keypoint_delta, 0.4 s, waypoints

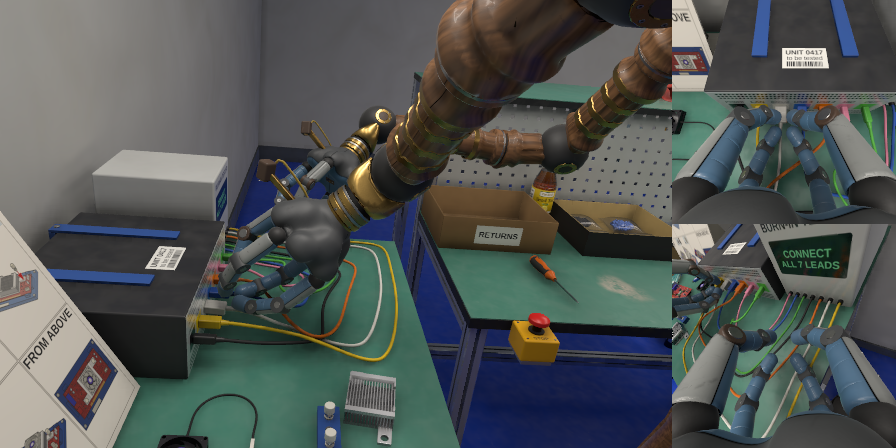R -46 394 927, -55 56 -62, 11 78 61, 36, tips 0 -28 179, 28 0 179, 0 27 179, -27 0 179. L -106 383 638, -74 67 -3, -50 -53 69, 18, tips 0 19 179, 19 0 179, 0 -19 179, -19 0 179. Camera 454, 3 39 92, 100 -8 0

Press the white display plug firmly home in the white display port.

R500499500500503501500502501t500500500i500500500m500500500r500500500 L493514494505505494498497504t500495500i494500500m500505500r505500500
